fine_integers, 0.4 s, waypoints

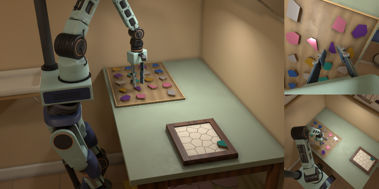R 365 249 61, 0 -1 -100, -86 -51 0, 46. Base. Camera 61 -1492 907, 16 87 -47, 98 -20 -3
36514,24937,6092,27208,-15598,75,4562,0,0,0

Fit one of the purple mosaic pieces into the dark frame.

36547,25062,3848,27348,-15559,86,3661,7,0,2
